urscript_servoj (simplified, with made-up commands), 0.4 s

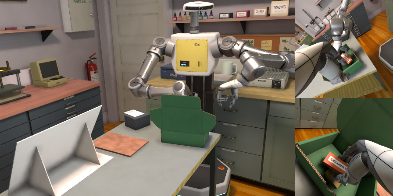R joints 52 18 -70 100 21 -78 66, 596 103 53, 0 0 -100, 92 39 0, 49, tips 13 18 134, 25 83 136, 7 83 135, -12 83 132. L joints 43 71 -34 108 116 -73 -53, 560 296 205, 0 -9 -100, 3 100 -9, 15, tips 15 -29 134, 16 -73 136, 7 -47 80, -11 -43 71. Torso joints 766. Base. Camera 1818 476 637, -86 -42 -30, -42 91 -5
right: servoj([0.9094, 0.3056, -1.2291, 1.7466, 0.3634, -1.3567, 1.1435])
right: rq_move(134)
right: set_thumb([0.013, 0.018, 0.134])
right: set_index([0.025, 0.083, 0.136])
right: set_middle([0.007, 0.083, 0.135])
right: set_ring([-0.012, 0.083, 0.132])
left: servoj([0.7589, 1.2477, -0.5919, 1.8833, 2.0262, -1.2826, -0.9241])
left: rq_move(218)
left: set_thumb([0.015, -0.029, 0.134])
left: set_index([0.016, -0.073, 0.136])
left: set_middle([0.007, -0.047, 0.080])
left: set_ring([-0.011, -0.043, 0.071])
set_torso([0.766])
set_base([0.000, 0.000, 0.0000])

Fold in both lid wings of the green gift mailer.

right: servoj([0.9618, 0.3226, -1.1995, 1.8089, 0.4220, -1.4234, 1.1513])
right: set_thumb([0.014, 0.018, 0.134])
right: set_index([0.025, 0.083, 0.135])
left: set_index([0.016, -0.073, 0.135])
left: set_middle([0.007, -0.047, 0.081])
